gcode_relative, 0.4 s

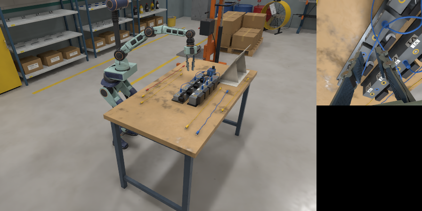R 696 28 179, 9 -14 -99, 81 59 -1, 29. Base. Camera 1184 -1739 944, -35 77 -53, 92 40 -2

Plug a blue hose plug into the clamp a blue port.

G91 G1 X-27.9 Y52.2 Z2.1 A9.1 B6.6 C-10.8 S29.1
